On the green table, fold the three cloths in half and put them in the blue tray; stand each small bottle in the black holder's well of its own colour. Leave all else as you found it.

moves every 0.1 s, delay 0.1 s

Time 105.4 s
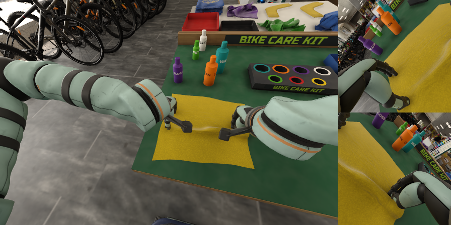C552 R539582297500600500522500598000t513547598i519546604m504541602e603516255 L492582309500600500478500402056t512492604i518429605m503418605e413529299

Ri498480490 Lt500495500
hold
Lt500495500
Rm501494497 Li500501500
Rt505517489i498480490 Lt501492500i500505500m500504501
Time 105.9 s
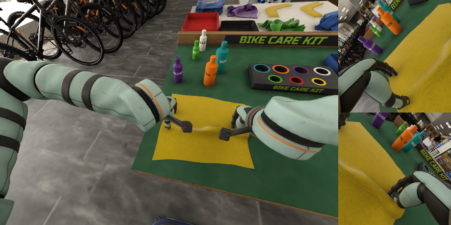C552 R539582297500600500522500598000t512548598i518545604m503540602e603516255 L492582309500600500478500402056t512491604i518429605m503417605e413529299

Lt502477497i499515499m500509501
Lt503465491i499524496m500514500
Rm502495498 Lt504464487i499524494m500517499
Lt503475489i500518494m501521498
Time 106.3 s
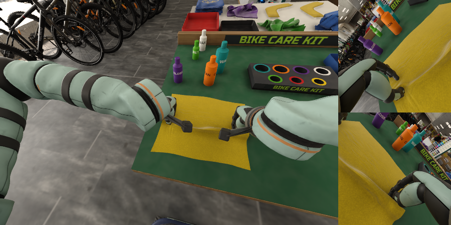C552 R539582297500600500522500598000t511550597i518539602m503538601e603516255 L492582309500600501478501402020t514466600i517447603m503420605e413529299

Li500512496m501520498
Rt504515490 Lt501486494i500514495m500516498
L500498499500500500500t502485492i500516494m500511498
Ri498489494 Lt502483491i499518493m500509498
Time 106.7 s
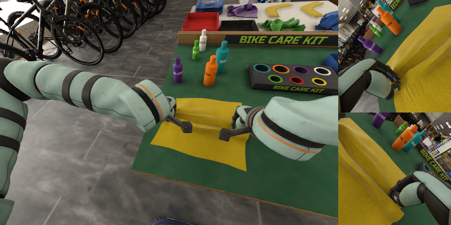C552 R539582297500600500522500598000t513550597i518537601m505535600e603516255 L492582309500600500478501402003t515459598i518449603m504439603e413529299

Li498519492
Lt502481490i499520492m500506499
Lt503481489i500521491m500506499
Lt502480489i498522490m500506499
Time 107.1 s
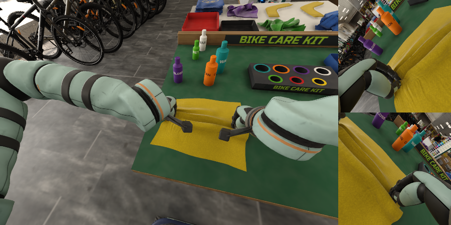C552 R539582297500600500522500598000t513550597i518538601m505535600e603516255 L492582309500600501478501402000t515458599i517449604m503444603e413529299

Lt503480488i499523489m500507498
Lt503479487
R500498499 Li499524489
R500497499 L500498499
R500494500 L500496499m501507498
R500491500 L500494499t503478486i499525488
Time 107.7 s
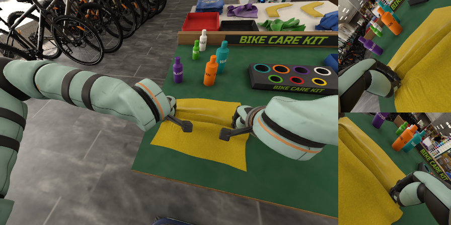C552 R539582297500600500522500598000t513550597i518538601m505535600e603516255 L492581309500600501478501402000t515458600i517449605m503445603e413529299

R499489500t503512492i498490495m500499500 L500492499m501507497
R499488501t501500500i499498499m500504502 L499490499t503477486
R499489502t500483506i500508503m500512505 L499490499
R499490502t500472507i501518504m500518505 L500491499
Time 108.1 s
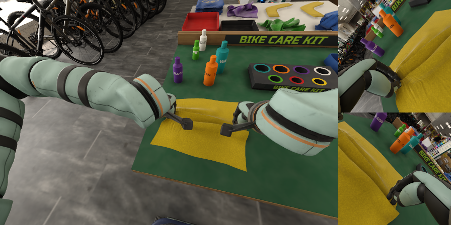C552 R539578297500600500522500598000t513550598i518538601m505535600e603514254 L491579309500600500478500402000t515459600i518450605m504446604e413527299

R499492502t500478507i500513505m499515506 L501493499m500508497
R500494501t501473507i501518505m499520507 L500495499
Rt500468507i502523506m499525507 Li498526487
R500498500t500467507i503528506m499530508
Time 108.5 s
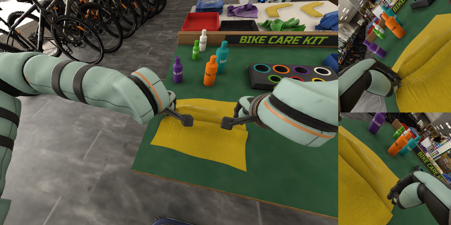C552 R539575298500600500522500598000t512548597i517538600m504536597e603512253 L492576309500600500478500402000t515459601i518449606m503445604e412525298

Rt499464507i503535507m498535509 Lt502476485
Rt497454507i503536506m498539510
Rt499465501i499525499m500527502
Rt501477499i498519497m500521500
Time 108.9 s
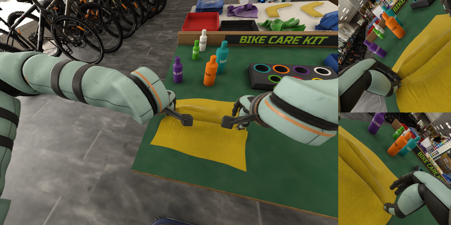C552 R539575299500600500522500598042t511515604i521571607m502569605e603512253 L491576309500600500478500402000t515459601i518449606m503445604e412525298

Rt502486498
Rt501493499
Rt501497500m501502500
Rm501501500
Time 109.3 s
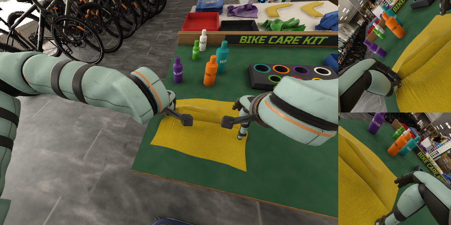C552 R539575299500600500522500598080t512490603i519590604m503589606e603512253 L491576309500600500478500402000t515458601i518449606m503445604e412525298

Rt501499501i499500500
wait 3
R500502500t500501501i500499501m500499500
R499505500t500503501i500497501m500497500
R499508500
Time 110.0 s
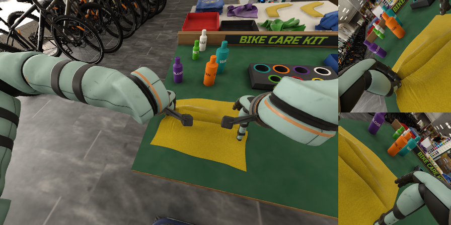C552 R539575299500600500522500598080t513489603i518589604m503590606e603513253 L491576309500600500478501402000t515458601i518449606m503445604e412525298

R499510500i500498501
R499509500
R500507500m500499500
R500506500
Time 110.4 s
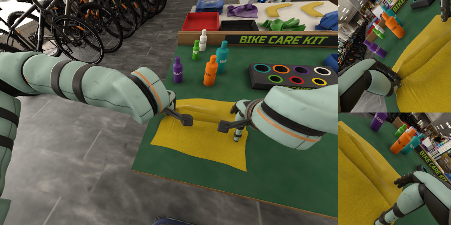C552 R538580299500600500522500598080t513492604i518587605m503587606e602515255 L491576309500600500478500402000t515458601i518449606m503445604e412525298

R500505499
R500503499
R500502499
R500502499
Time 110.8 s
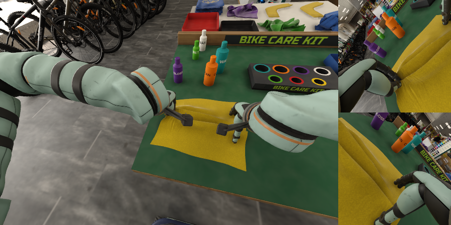C552 R539582300500600501522499598080t513493604i518586605m503587605e602516256 L491576309500600501478501402000t515458601i518449606m503445604e412525298

hold
R500502499
Rm501499500
Rt500504500i500499500m501496500
Rt500506500i500496500m500494500
Ri500497500m500493501
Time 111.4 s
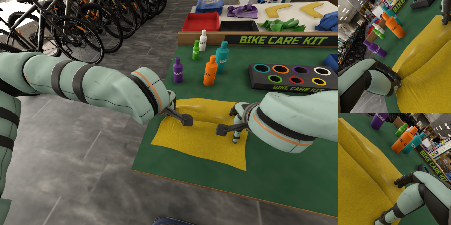C552 R539582300500600501522499598080t513492604i518586605m503587604e602516256 L492576309500600500478500402000t515458601i518449606m503445604e412525298

Rt500507501i500498500
Rt500507500i500499499m500493501
Rt500507500i500500499m501498500
Ri500505499m501498501
Rt500506501i500503500m500497501
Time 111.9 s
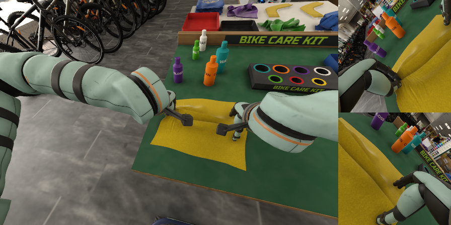C552 R538582300500600501522499598072t512499604i517582606m503585605e602516256 L492576309500600500478501402000t515458601i518449606m503445604e412525298

Rt501514501i500496501m500493501
Rt501522500i500489502m500489501
Rt501525498i500487502m500488500
hold
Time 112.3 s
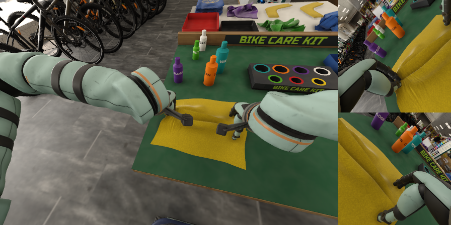C552 R538582300500600501522499598066t512504605i517581607m503584605e602516256 L492576309500600501478501402000t515458601i518449606m503445604e413525299

Rt502521496i500487499m500489499
Rt501516496i500483498m500489499
Rt501511497i500483497m500490499
Rt500508498i500482498m500492500
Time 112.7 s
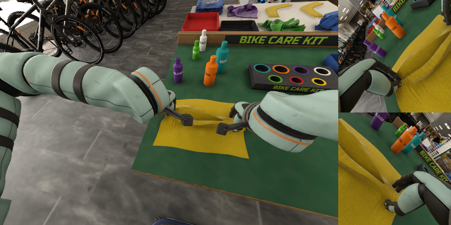C552 R539582300500600501522499598031t514529602i517575606m503570604e602516256 L492576309500600500478500402000t515458601i518449606m503445604e412525298

Rt500506499i500483498m500493500 L500498498
Rt500506498i500484497m500492499
Rt501506499i500486498m501492499
Rt501506499i500489498m501493499
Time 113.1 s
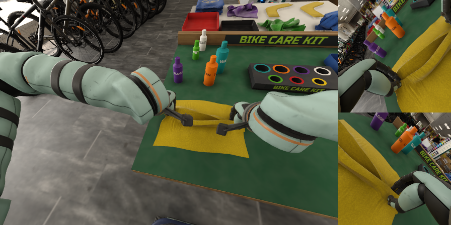C552 R538582300500600501522499598012t514537600i517562605m503562604e602516256 L491576309500600500478501402000t515458601i518449606m503445604e412525298

Ri500490498m500495499
Rt500504499i500489498m500495500
Rt500505498i500490498m500495500
Ri499490498
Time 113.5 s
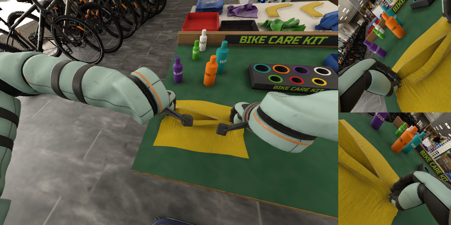C552 R538582300500600501522499598001t515542599i518557604m504555603e602516256 L492576309500600500478500402000t515458601i518449606m503445604e412525298

Rt500506498i499490498m500495499
Rt500507497i499489497
Ri500489497
Rt501508497m500495499
Rm500495498
Ri500488497
Rt501508496
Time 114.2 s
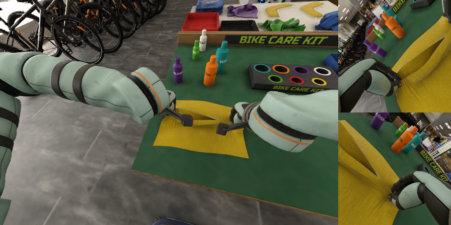C552 R538582300500600501522499598000t514542600i518556604m504552604e602516256 L492576309500600500478501403000t515458601i518449606m503445604e413525298

Rm500494498
Rt501509496i499487496
hold
hold
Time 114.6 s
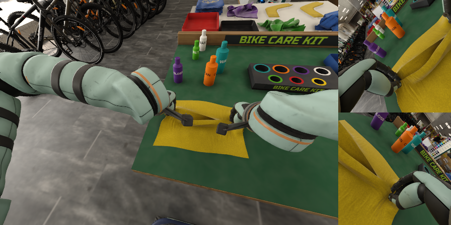C552 R538582300500600501522499598000t514542600i517556605m503552605e602516256 L492576309500600500478500402000t515458601i518449606m503445604e413525298

hold
R500502498t501512493i500485495m501493497
Rt502517490i500481493m501491496
hold
Rt502518489i499481493m500491496
hold
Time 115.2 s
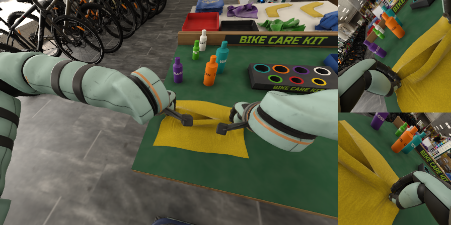C552 R538582300500600501522499598000t514542600i518555605m504551604e602516256 L492576309500600500478501403000t515458601i518449606m503445604e412525298

hold
Ri499481493
hold
hold
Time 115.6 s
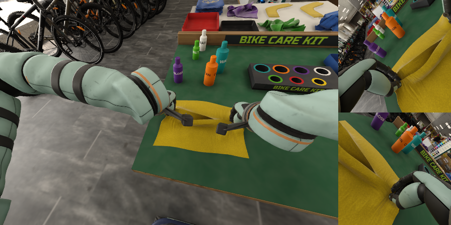C552 R538582300500600501522499598000t514542600i517555605m503551604e602516256 L492576309500600500478501403000t515458601i518449606m503445604e413525298

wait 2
R501501498
R501499498 L500497499
R501497499m500491496 L500496499
R500494499 L500495499
R500491499 L500495500
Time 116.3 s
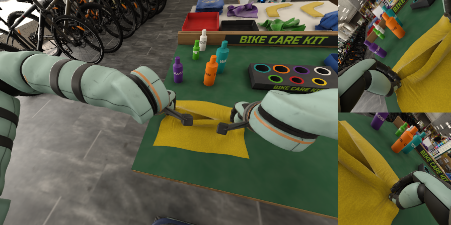C552 R539581300500600500522500598000t514542600i517555605m503551604e602516255 L491576309500600500478500403000t515458601i518449606m503445604e412525298

R500489499 L500495500
R500489499 L500494499
R500489499 L500493499
R500489499 L500493500
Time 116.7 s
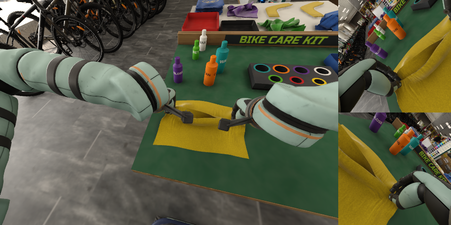C552 R538578300500600500522500598000t514542600i517555605m503551604e602514254 L492574309500600500478501403000t515458601i518449606m503445604e412524298

R500488499 L500493500
R500488500 L500491499
R500487500 L500489499
R500484499 L500487500
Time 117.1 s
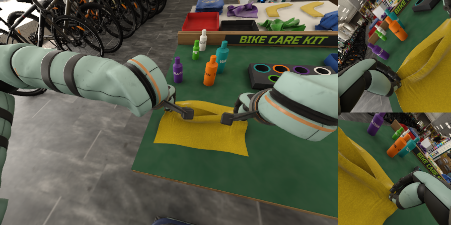C552 R539573300500600500522500598000t514542600i517555605m503551604e603512253 L492571309500600500478500402000t515458601i518449606m503445604e412522297

R500482499 L500485500
R500481500 L500483500
R500481500 L500482500
R500482500 L500482500
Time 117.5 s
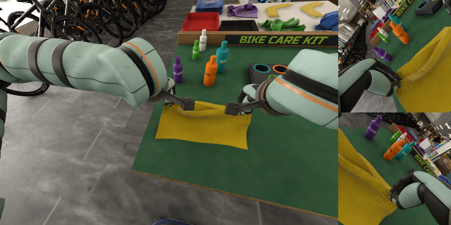C552 R539566300500600500522500598000t514542600i517555605m503551604e603508251 L492565310500600500478501403000t515458601i518449606m503445604e412518296

R500482499 L500482500
R500481499 L500482500
R500481500 L500482500
R500482500 L500482500
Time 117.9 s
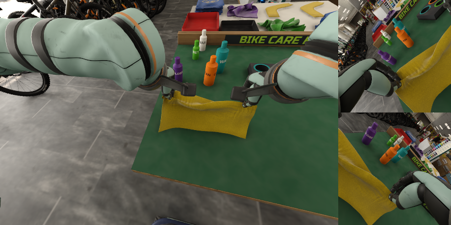C552 R539558300500600500522500598000t514542600i517555605m503551604e603505249 L492558310500600500478501402000t515458601i518449606m503445604e412514295

R500481500 L500482500
R500481500 L500482500
R500481499 L500482500
R500482499 L500481500
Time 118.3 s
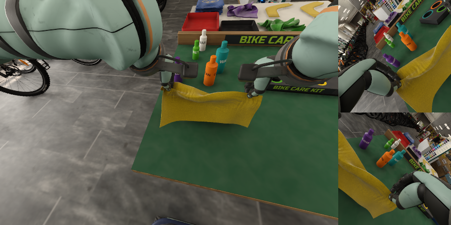C552 R539551301500600500522500598000t514542600i517555605m503551604e602502247 L492550311500600500478500402000t515458601i518449606m503445604e412511293

R500482500 L500482500
R500483500 L500484499
R500486499 L500487500
R500490499 L500490500
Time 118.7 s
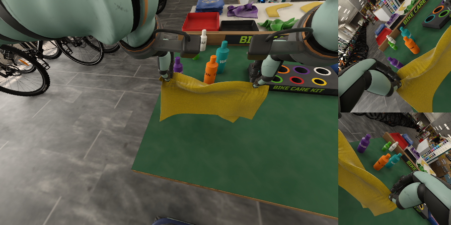C552 R539543301500600500522500598000t514542600i517555605m503551604e602499245 L492543311500600500478500402000t515458601i518449606m503445604e412507292

R500493499 L500494499
L500496499
hold
hold
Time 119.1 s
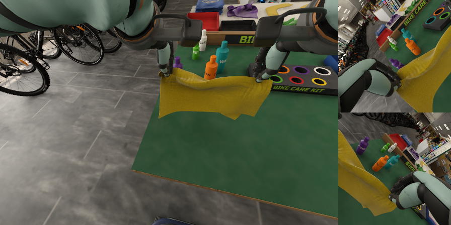C552 R539541301500600500522500598000t514542600i517555605m503551604e602498244 L492541311500600500478500402000t515458601i518449606m503445604e412506291

hold
hold
hold
hold
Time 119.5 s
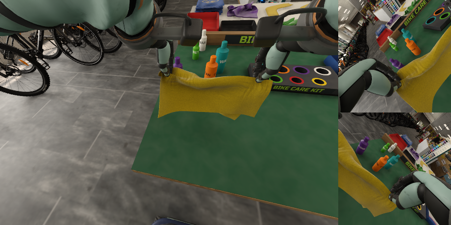C552 R539541301500600500522500598000t514542600i517555605m503551604e601498244 L492541311500600500478500402000t515458601i518449606m503445604e412506291

hold
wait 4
B500497500
B501492500
B502485500
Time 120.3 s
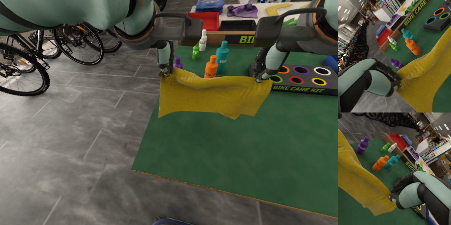C552 R539541301500600500522500598000t514542600i517555605m503551604e602498244 L492541311500600500478500402000t515458601i518449606m503445604e412506291

B503477500
B504470500
B505464500
B505458500
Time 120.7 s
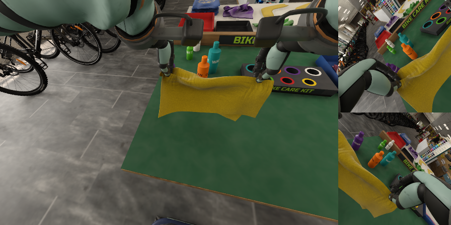C552 R539541301500600500522500598000t514542600i517555605m503551604e602498244 L492541312500600500478500403000t515458601i518449606m503445604e413506292

B506453500
B507448500
B507443500
B507439500
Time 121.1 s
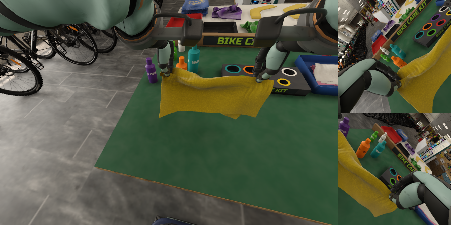C552 R539541301500600500522500598000t514542600i517555605m503551604e602498244 L492541311500600500478501403000t515458601i518449606m503445604e413506292

B508435499
B509433499
B509431500
B509429500
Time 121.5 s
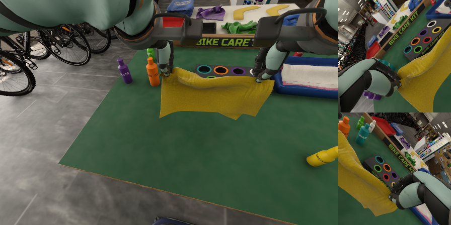C552 R539541301500600500522500598000t514542600i517555605m503551604e602498245 L492541312500600501478501403000t515458601i518449606m503445604e412506292

B509429500
B509429500
B508430500
B508431500
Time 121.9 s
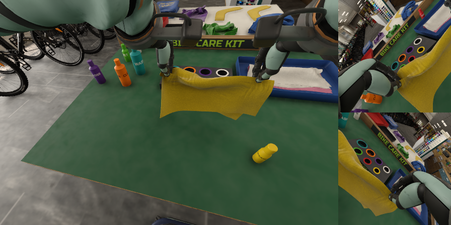C552 R539541301500600500522500598000t514542600i517555605m503551604e601498244 L492541311500600500478500402000t515458601i518449606m503445604e412506291

B508434500
B508437500
B508440500
L498499499 B507444500
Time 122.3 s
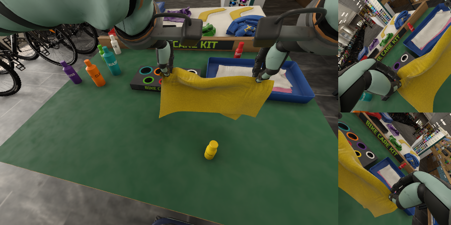C552 R539541301500600500522500598000t514542600i517555605m503551604e601498245 L492541311500600501478500402000t515458601i518449606m503445604e411506292

B506449500
B506455499
B505460500
B504466500
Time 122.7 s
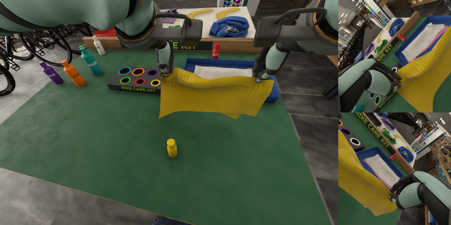C552 R539541301500600500522500598000t514542600i517555605m503551604e601498245 L492541311500600501478501402000t515458601i518449606m503445604e411506292

B503473500
B503480500
B502487500
R497498500 B501494500
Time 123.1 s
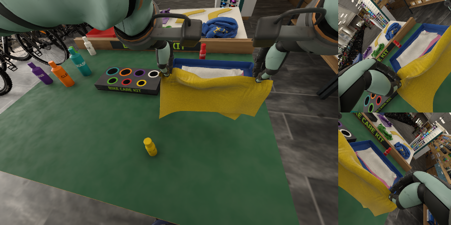C552 R539541301500600500522500598000t514542600i517555605m503551604e601498245 L492541311500600501478500402000t515458601i518449606m503445604e411506292

hold
hold
hold
hold
